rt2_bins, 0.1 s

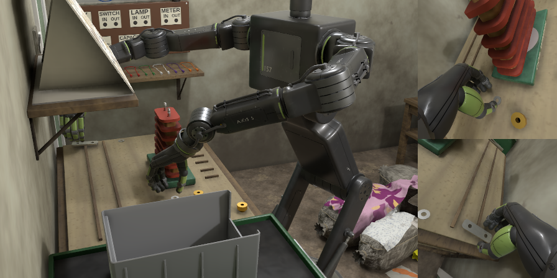R 589 -407 50, -1 -1 -100, 50 87 -1, 35, tips 15 22 124, 21 72 125, 4 72 125, -13 73 122, -27 75 110. L 541 61 46, -1 0 -100, -42 91 0, 29, tips 15 -25 124, 21 -69 125, 4 -69 125, -13 -69 121, -28 -72 109. Base. Camera 1092 956 630, -55 -73 -40, -80 61 -1

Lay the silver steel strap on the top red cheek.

0 128 128 128 128 128 128 124 128 119 128 126 137 128 128 119 116 129 116 118 130 118 124 128 128 128 128 128 128 178 128 128 128 128 128 128 128 128 128 128 128 128 128 128 128 128 128 128
